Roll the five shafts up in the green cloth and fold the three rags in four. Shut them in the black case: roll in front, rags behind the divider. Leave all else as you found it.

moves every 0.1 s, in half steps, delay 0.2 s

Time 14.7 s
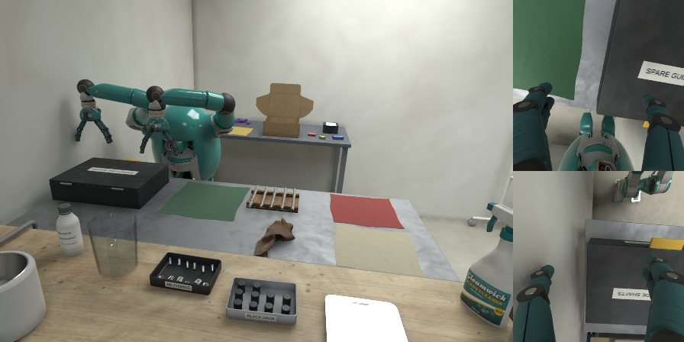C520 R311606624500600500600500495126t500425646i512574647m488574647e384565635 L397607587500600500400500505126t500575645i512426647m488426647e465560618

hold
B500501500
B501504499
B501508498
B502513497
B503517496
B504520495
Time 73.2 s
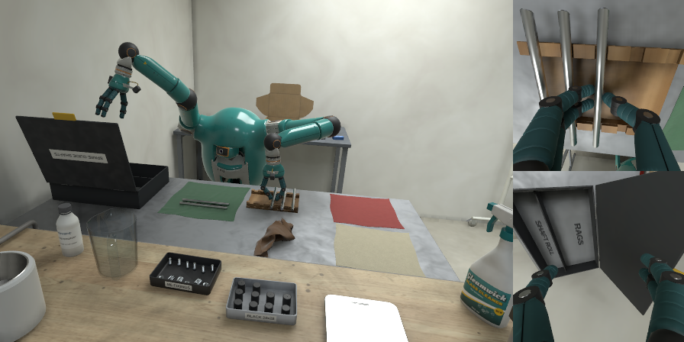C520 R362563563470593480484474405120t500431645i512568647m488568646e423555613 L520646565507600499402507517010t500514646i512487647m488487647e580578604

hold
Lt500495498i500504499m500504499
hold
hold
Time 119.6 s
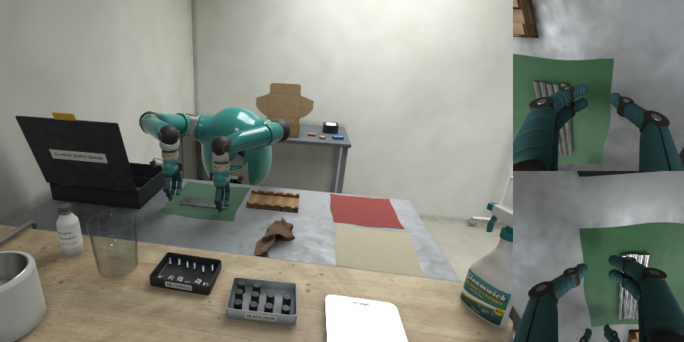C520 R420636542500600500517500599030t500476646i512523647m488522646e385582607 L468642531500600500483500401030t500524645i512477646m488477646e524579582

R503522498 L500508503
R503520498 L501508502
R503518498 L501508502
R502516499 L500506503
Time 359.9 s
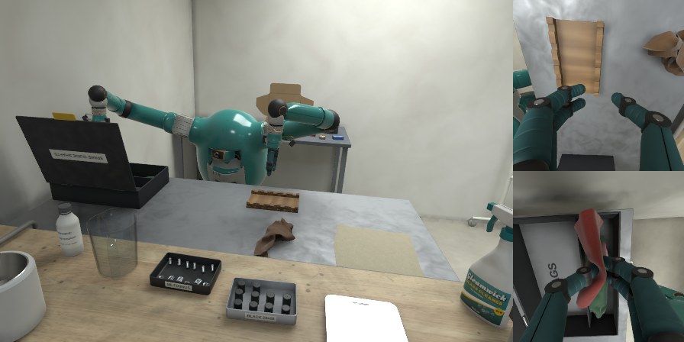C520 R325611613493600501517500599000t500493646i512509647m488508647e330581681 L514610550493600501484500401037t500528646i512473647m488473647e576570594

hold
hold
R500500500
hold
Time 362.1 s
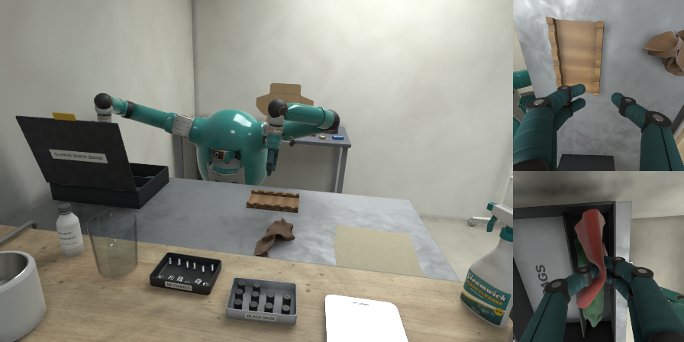C520 R328621616493600501518500598000t500493646i512509647m488508647e331583687 L514610550493600501484500401037t500528646i512473647m488473647e576570594

R499516488502500499500
R497510480503500498500
R493508472503500498500
R494508469503500498500
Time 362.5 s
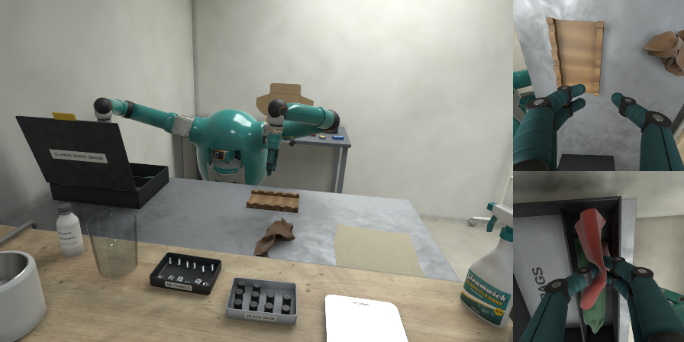C520 R328625614494600502518499598000t500493646i512509647m488508647e331583685 L514610550493600501484500401037t500528646i512473647m488473647e576570594

R497508470505500496500
R495508468
R494506467504500499500
R493506465504500499500
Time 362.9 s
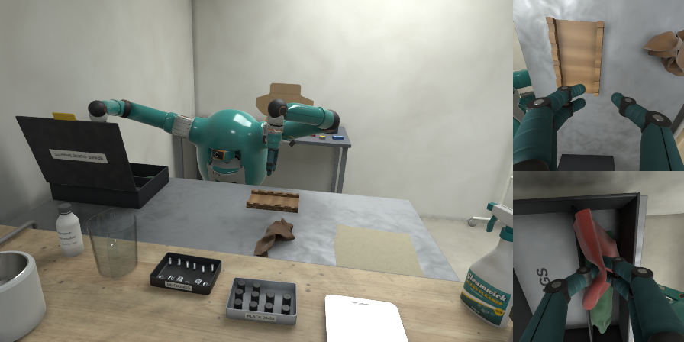C520 R327627607496600505517495598000t500493646i512509647m488508647e330580677 L514610550493600501484500401037t500528646i512473647m488473647e576570594

R494506464505500496500
R494508467503500498500
R494510467504500499500
R495510468504500499500
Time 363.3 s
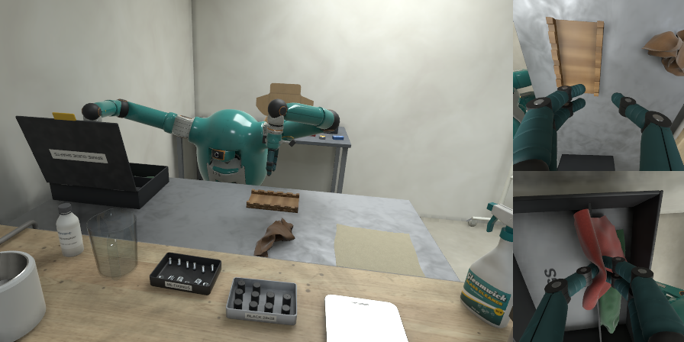C520 R326628600498600509517492598000t500493646i512509647m488508647e329578668 L514610550493600501484500401037t500528646i512473647m488473647e576570594

R495510468503500498500
R495512468503500498500
R495514468
R495514468502500499500e506492462
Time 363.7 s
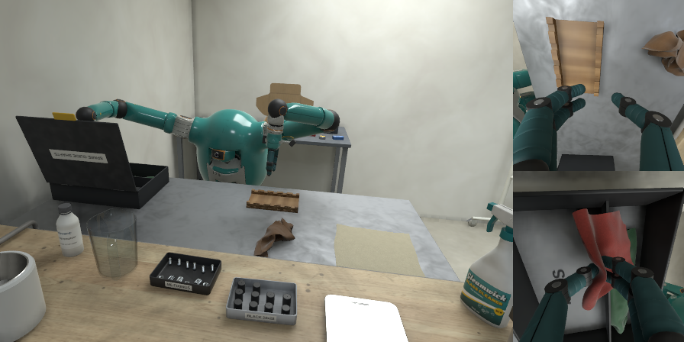C520 R324630593500599512517488598000t500493646i512509647m488508647e330578660 L514610550493600501484500401037t500528646i512473647m488473647e576570594

R494514469502500499500
R495516471502500499500
R496520472504500499500
R496518472503500498500
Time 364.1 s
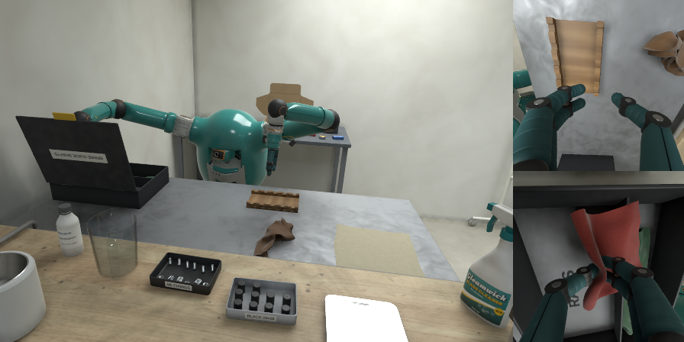C520 R323634586501599514517486598000t500493646i512509647m488508647e331577652 L514610550493600501484500401037t500528646i512473647m488473647e576570594

R495520474503500498500
R494522477
R497522477502500499500
R496520478
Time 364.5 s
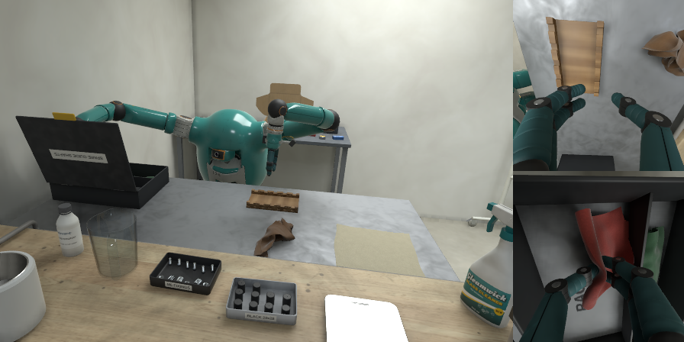C520 R322638581502599517517483597000t500493646i512509647m488508647e333578645 L514610550493600501484500401037t500528646i512473647m488473647e576570594

R495520481
R498520484
R498518484
R499518486
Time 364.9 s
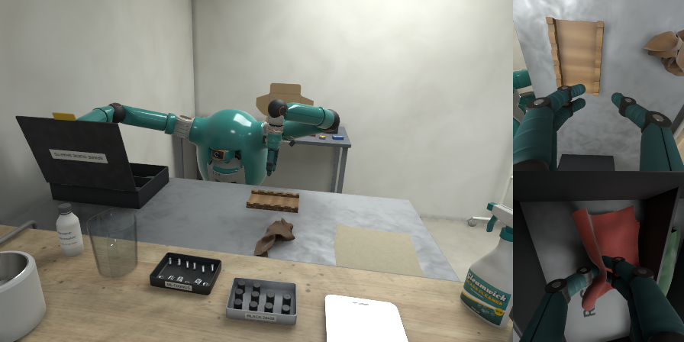C520 R321642577503598517517483597000t500493646i512509647m488508647e334579641 L514610550493600501484500401037t500528646i512473647m488473647e576570594

R499514488
R499508493
hold
hold
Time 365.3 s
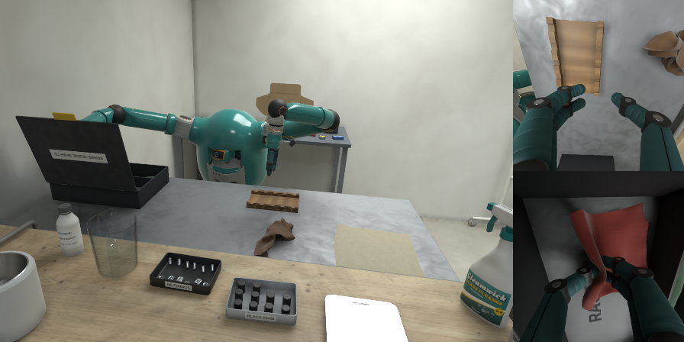C520 R321645574503599517517483597000t500493646i512509647m488508647e335580637 L514610550493600501484500401037t500528646i512473647m488473647e576570594

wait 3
Rt500509495i500493497m500493497
Rt500499498i500502499m500502499
R500498500t500487500i500511500m500512500
Rt500483500i500514500m500515500
Rt500485501i500512501m500513501
Rm500507500
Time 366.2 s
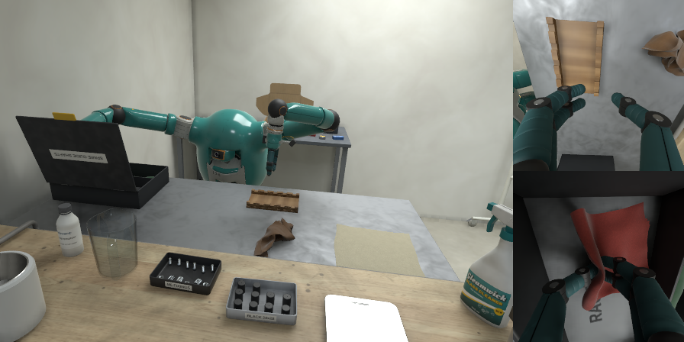C520 R321645574503599517517483597010t500487645i512514646m488513646e335580637 L514610550493600501484500401037t500528646i512473647m488473647e576570594

Rt500498500
Ri500501500
hold
R499500498
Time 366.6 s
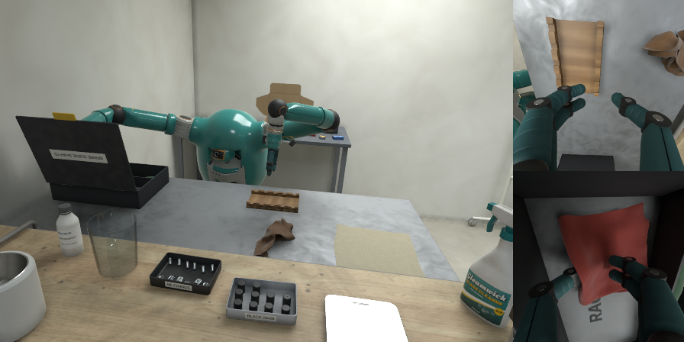C520 R321645574503599517517483597030t500476645i512523647m488523646e335580637 L514610550493600501484500401037t500528646i512473647m488473647e576570594

R500498497
R500498497
hold
R499498498
hold
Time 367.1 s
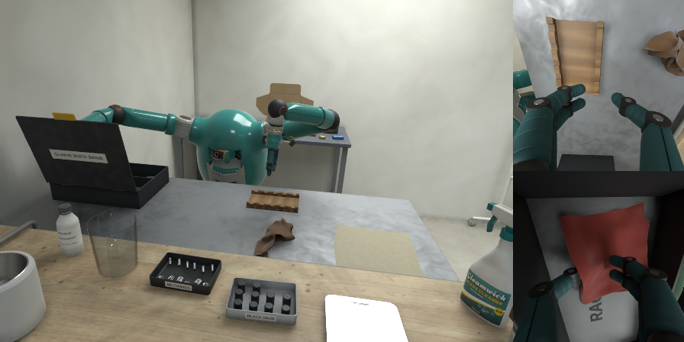C520 R321645574503599517517483597030t500476645i512523647m488523646e335580636 L514610550493600501484500401037t500528646i512473647m488473647e576570594

hold
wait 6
R499496496491500502500
R498492491480500503500
R497490490474500505500
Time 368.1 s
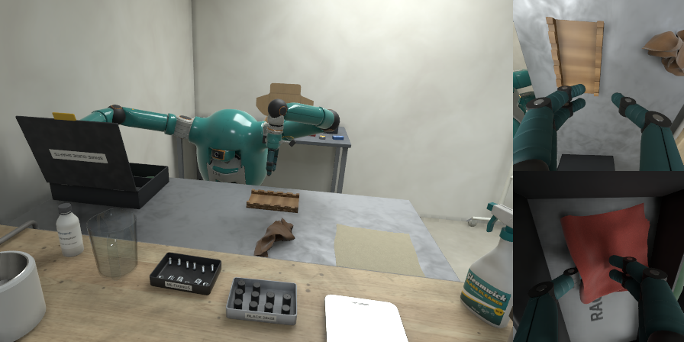C520 R321644573503599516517484597030t500476645i512523647m488523646e335580637 L514610550493600501484500401037t500528646i512473647m488473647e576570594

R499490488472500504500
R499488486474500503500
R497488487475500504500
R499488488478500504500
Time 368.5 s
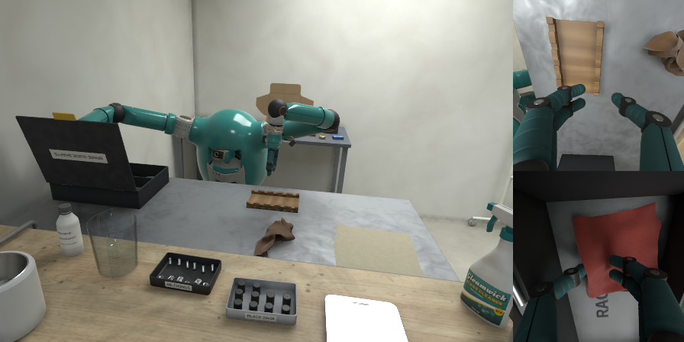C520 R321642571499600498517503599030t500476645i512523647m488523646e332579646 L514610550493600501484500401037t500528646i512473647m488473647e576570594

R499488488480500503500
R497486490481500502500
R497486492486500501500
R499482496493500501500
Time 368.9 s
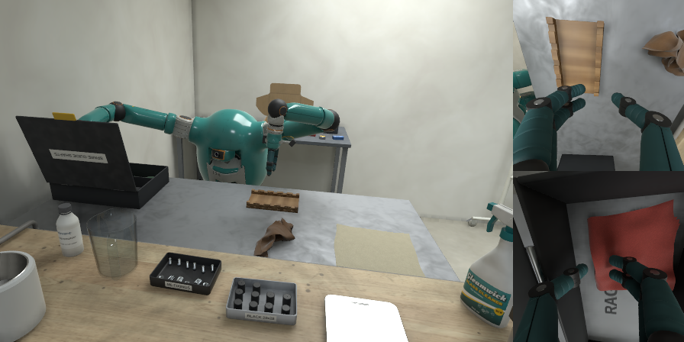C520 R320640567496598481516519597030t500476645i512523647m488523646e331579653 L514610550493600501484500401037t500528646i512473647m488473647e576570594

R502478499496500501500
R504474502
R507470505
R511466504
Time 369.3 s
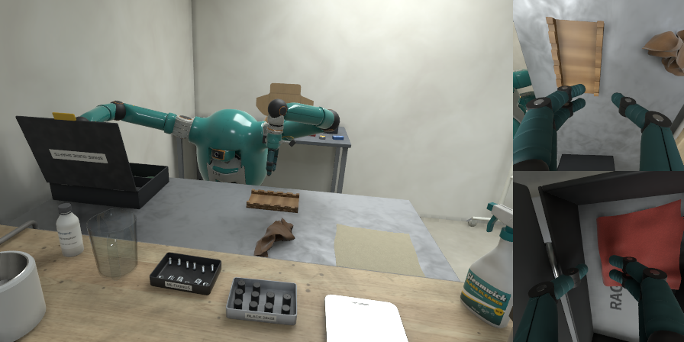C520 R320636567496597476516525596030t500476645i512523647m488523646e330578655 L514610550493600501484500401037t500528646i512473647m488473647e576570594

R515462506
R521460511503502500500
R528458513
R544454517506500498500
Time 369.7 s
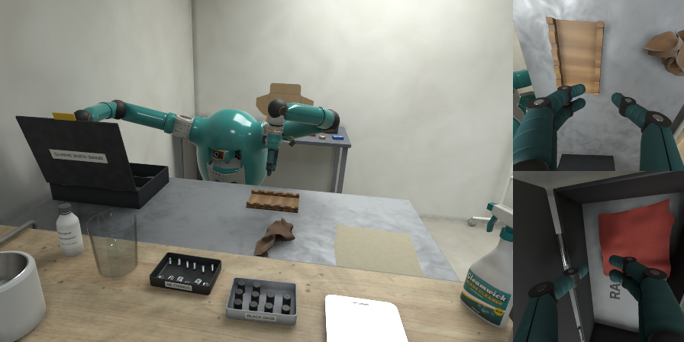C520 R323628568496597476516525596030t500476645i512523647m488523646e331577656 L514610550493600501484500401037t500528646i512473647m488473647e576570594

R554454521509500498500
R564452523509500498500
R564454523509500498500
R557460521510498497500e508482491
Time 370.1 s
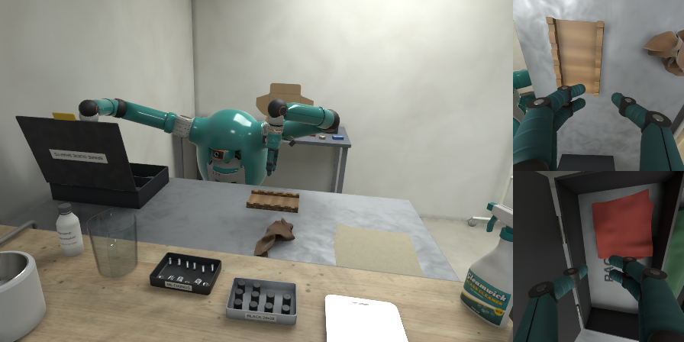C520 R333618572496598480517520596030t500476645i512523647m488523646e331575656 L514610550493600501484500401037t500528646i512473647m488473647e576570594

R546468517509498498500
R527480509504500499500
hold
hold
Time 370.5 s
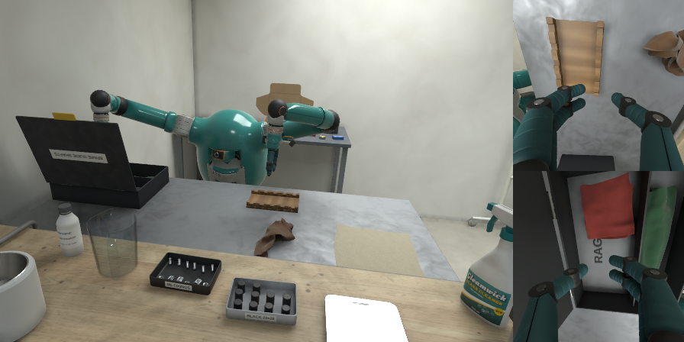C520 R344610576497599486517515598030t500476645i512523647m488523646e332572655 L514610550493600501484500401037t500528646i512473647m488473647e576570594

hold
L501506494499506496500t500496500i500504500m500505500
L504510489497514492500t500497499i500502499m500502499
L505512486495518491500t500494498i500505499m500505499
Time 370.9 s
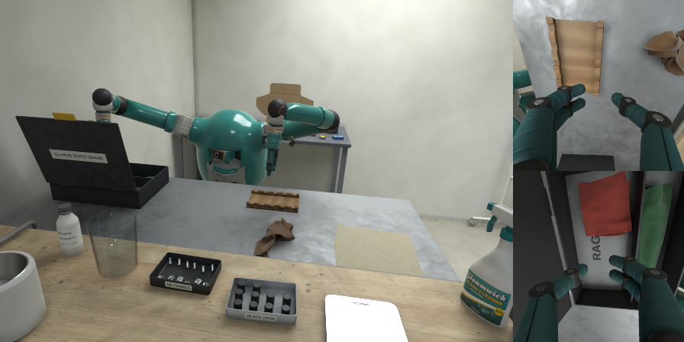C520 R344610576497599486517514598030t500476645i512523647m488523646e332572655 L514610550494600501484500401037t500528646i512473647m488473647e575570593

L503512485495520491500t500499500i500501500m500501500
L502514483497522490500t500497500i500502500m500503500
L504516482496522488500t500500501i500501501m500501501
L505518481495524487500t500499500i500501500m500501500
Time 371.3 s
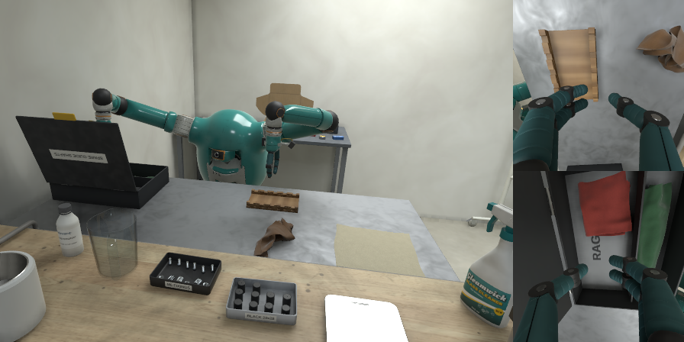C520 R344610576497599486517514598030t500476645i512523647m488523646e332572655 L515613547500600498470498405029t500523645i512477646m488477646e573571591

L506518482495526487500
L507518479493528485500i500501500
L507518479493530485500
L504520479495530484500
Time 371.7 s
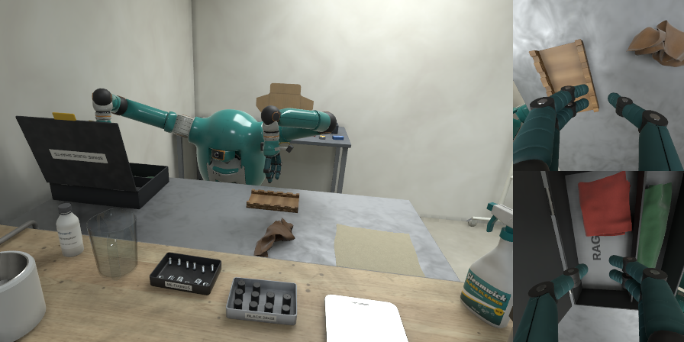C520 R344610576497599486517514598030t500476645i512523647m488523646e332572655 L516617543509599494453499412027t500522645i512478646m488479646e571572589

L506520478495530484500
L506520478494532482500
L507520479492532483500e495498497
L507520479493532485500
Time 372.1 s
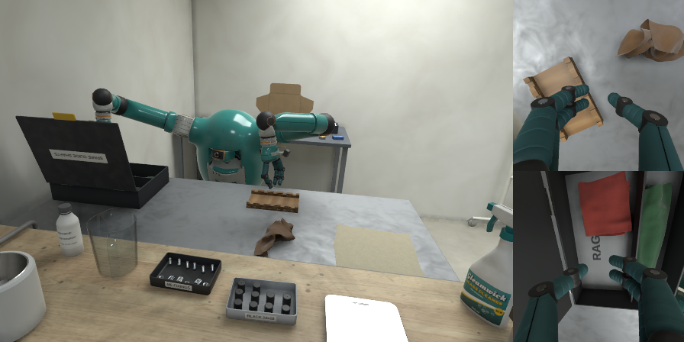C520 R344610576497599486517514598030t500476645i512523647m488523646e332572655 L517621538519597486434502425027t500522645i512479646m488479646e569573586

L507518479493532485500
L507520479493530485500
L506520478492530483500
L507520479493530485500
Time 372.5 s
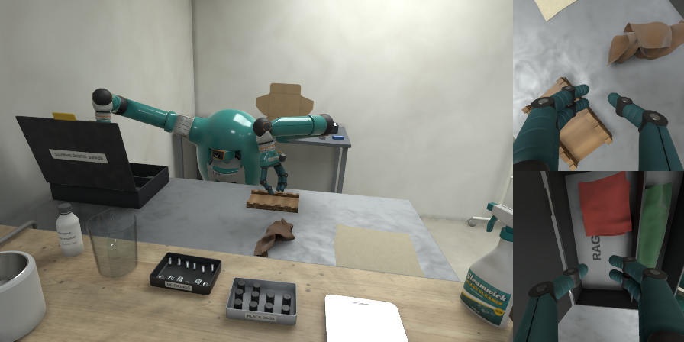C520 R344610576497599486517514598030t500476645i512523647m488523646e332572655 L519625533525594476419507442027t500522645i512479646m488479646e568574586

L508518481495528487500
L506518482495526487500
L505518481495526487500
L506516482495524487500
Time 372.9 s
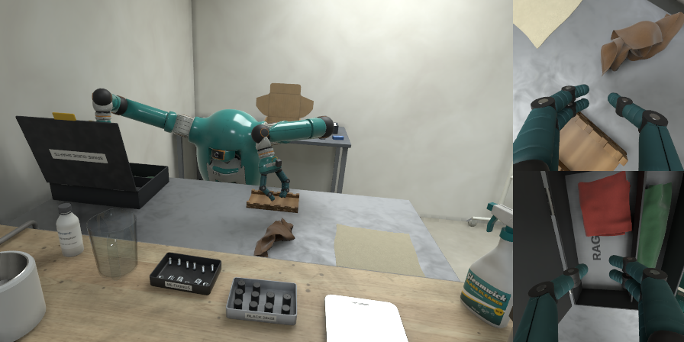C520 R344610576497599486517514598030t500476645i512523647m488523646e332572655 L521629529529589466409515461027t500522645i512479646m488479646e569575585

L506516485496522488500
L505514486497520490500
L505512486495518491500
L506512488495516491500
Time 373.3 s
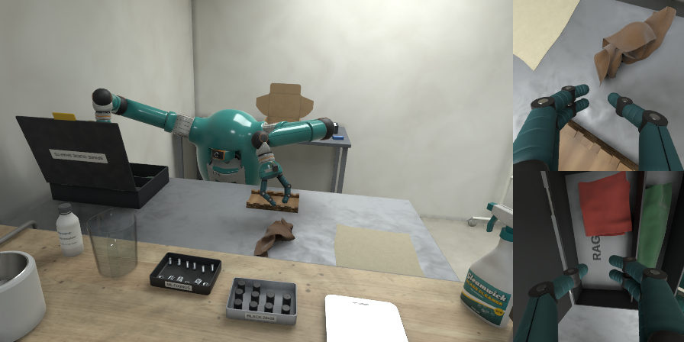C520 R344610576497599486517514598030t500476645i512523647m488523646e332572655 L522633525531585458405522476027t500522645i512479646m488479646e570577585

L504510489497514492500
L502506493
hold
hold
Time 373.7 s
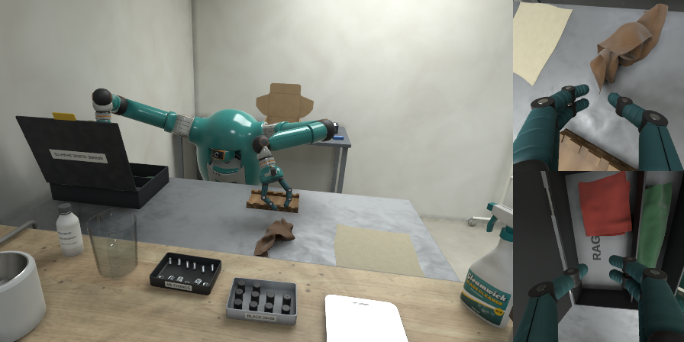C520 R344610576497599486517514598030t500476645i512523647m488523646e332572655 L523635522531582452405527486027t500522645i512479646m488479646e570578586

hold
L502506496
L505514491
L507522487
L507524487
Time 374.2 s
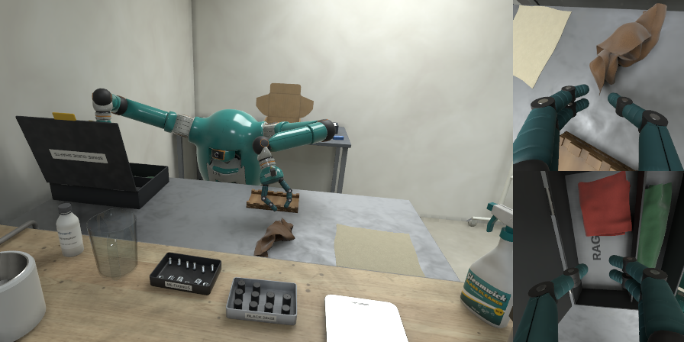C520 R344610576497599486517514598030t500476645i512523647m488523646e332572655 L523636521531582452405527486027t500522645i512479646m488479646e570579585

L509524485
L510524484
L509524485e499502498
L507524487500502500500
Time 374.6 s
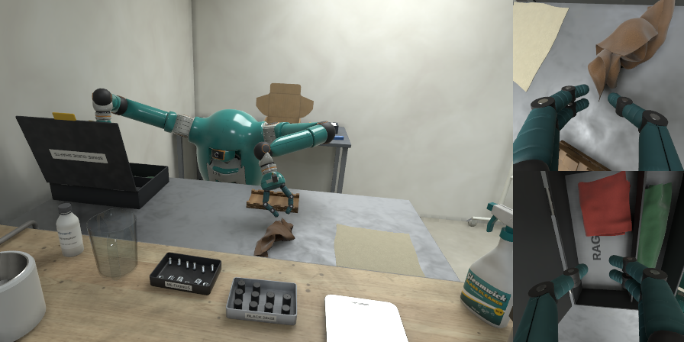C520 R344610576497599486517514598030t500476645i512523647m488523646e332572655 L525641518531582452405527486027t500522645i512479646m488479646e570581585

L506518488
L505516491
L503508495
hold
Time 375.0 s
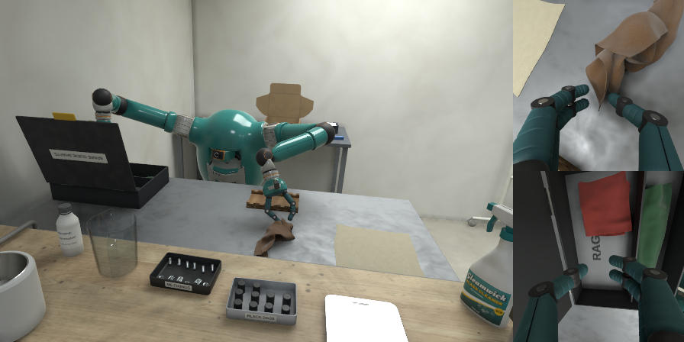C520 R344610576497599486517514598030t500476645i512523647m488523646e332572655 L526645516530582452405527487027t500522645i512479646m488479646e570582584

L500500500
L500500500
Lt500497500i500504500m500504500
hold
Lt500496500i500505500m500504500
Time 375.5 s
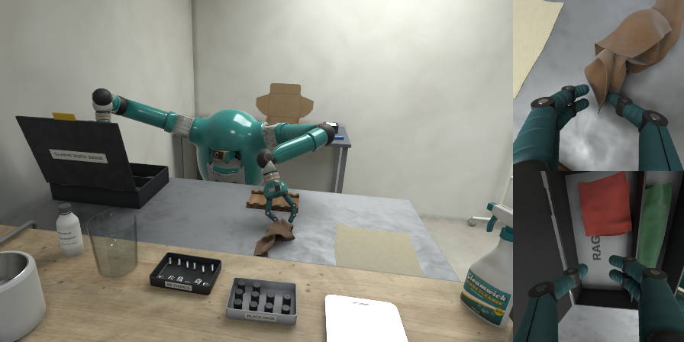C520 R344610576497599486517514598030t500476645i512523647m488523646e332572655 L527646515530582452405527487026t500522645i512479646m488479646e570582584

Lt500496500i500505500m500504500
Li500505500m500504500
Lt500496500i500505500m500504500
Li500505500m500504500
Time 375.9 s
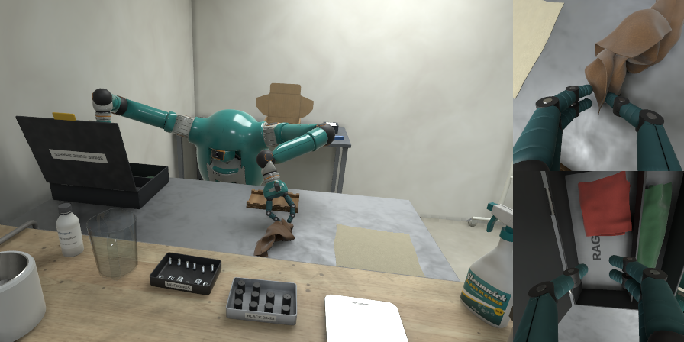C520 R344610576497599486517514598030t500476645i512523647m488523646e332572655 L527646515530582452405527487015t500517645i512485646m488484646e570582584

Lt500496500i500505500m500504500
Li500505500m500504500
Lt500496501i500505500m500505500
Lt500496501i500505500m500505500
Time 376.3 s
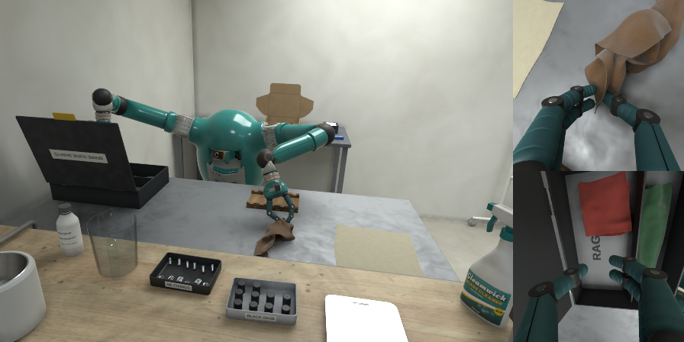C520 R344610576497599486517514598030t500476645i512523647m488523646e332572655 L527646515530582452405527487006t500513645i512491647m488489646e570582584

Lt500496500i500505500m500505500
Lt500495500i500505500m500505500
Lt500495500i500505500m500505500
Lt500494500m500505500
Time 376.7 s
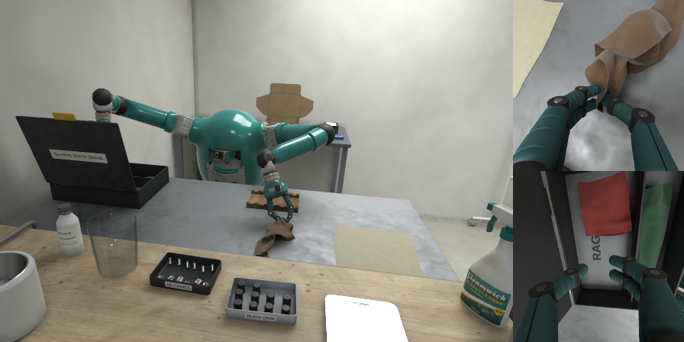C520 R344610576497599486517514598030t500476645i512523647m488523646e332572655 L527646515530582452405527487000t500509646i512496647m488494647e570582584

Lt500493499m500505500
Lt500494497i500506497m500504498
Lt500490495i500509496m500508496
Lt500489495i500510496m500509496
hold
Lm500508497
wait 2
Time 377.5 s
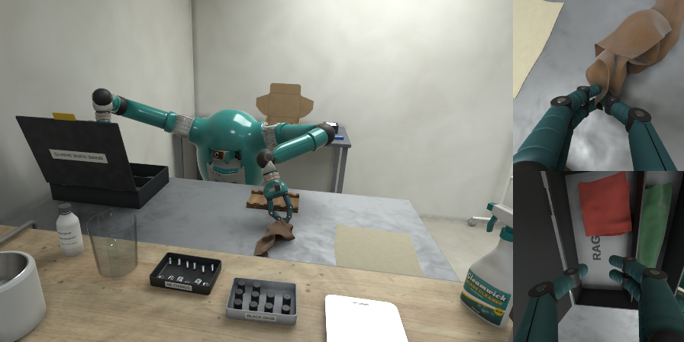C520 R344610576497599486517514598030t500476645i512523647m488523646e332572655 L527646515530582452405527487000t500507647i512496648m488496648e570582584

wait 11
R507500499500500497500 L498490501503504500500
R512498499498502494500 L494480502504508499500
R514498499497502492500 L492472503507512499500
R516498498498502491500 L494470505507514499500
R518496496498502491500 L494468505507514499500
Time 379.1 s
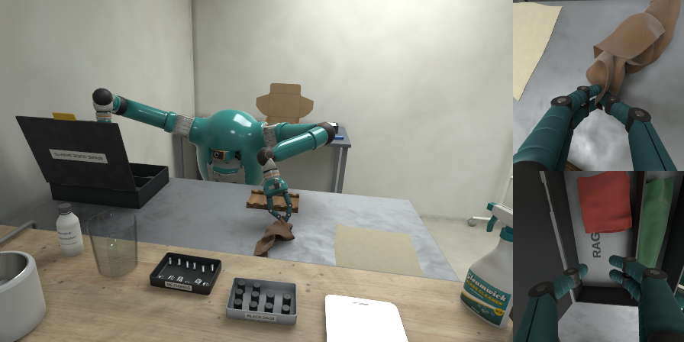C520 R346610576501599485518515597030t500476645i512523647m488523646e332573655 L525643516528584453404528493000t500507647i512496648m488496648e570581585

R520496497498502491500 L491466505509514498500
R522498498497502490500 L489464506509516498500
R522498496499504488500 L488462507509518498500
R523498494499504488500 L487462505507518499500
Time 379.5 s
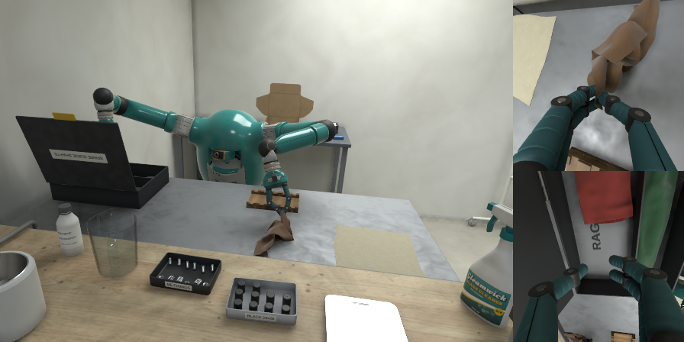C520 R351609575507598483521515597030t500476645i512523647m488523646e332573655 L524635517524586455404529505000t500507647i512496648m488496648e571578586

R526498495497502487500 L487462505507520499500
R530498497496502485500 L485460507509522498500
R533498494496504485500 L479454509508526497500
R538498493495504484500 L473452508506528498500
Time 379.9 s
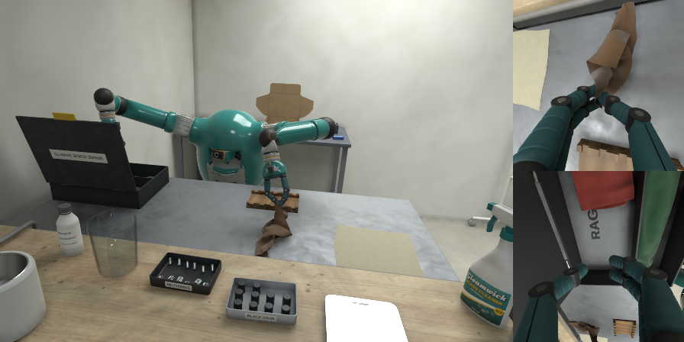C520 R357609574516597481524514596030t500476645i512523647m488523646e332573655 L521627518518589457407529521000t500507647i512496648m488496648e571575587

R541498494495504481500 L472452509508530497500
R542498495495506481500 L472452509508530497500e492478503
R543498494495506481500 L472450509506530498500
R541498494496504482500 L473454508506528498500
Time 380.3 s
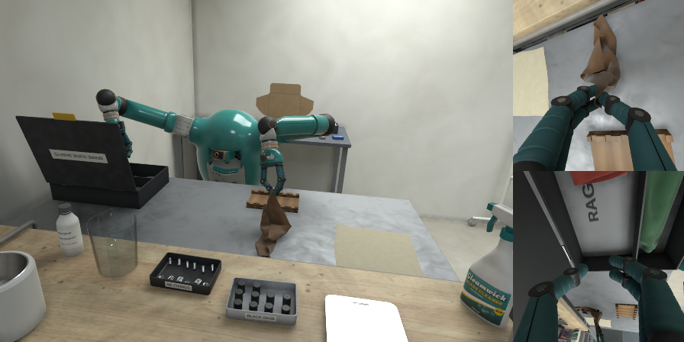C520 R366608573528593477530514594030t500476645i512523647m488523646e332573656 L514616520510590458414529543000t500507647i512496648m488496648e570572588

R538500493495504484500 L476460508506526498500
R533500494496502485500 L478462507506524498500
R526498497499502488500 L482470506504520499500
R516498498499502493500 L488482504
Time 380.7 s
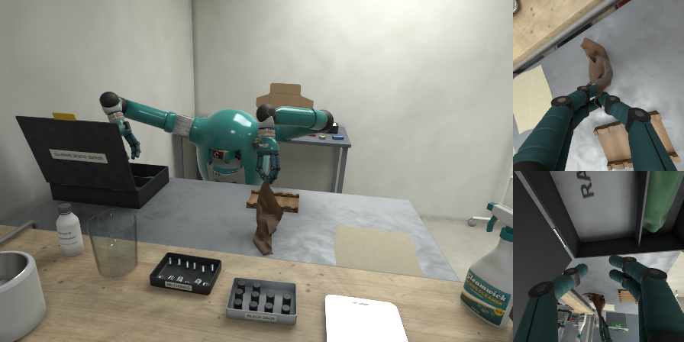C520 R374608571538589473534513593030t500476645i512523647m488523646e332574656 L509607522504592461425528560000t500507647i512497648m488496648e567568587

hold
L500500500500500500500
hold
hold
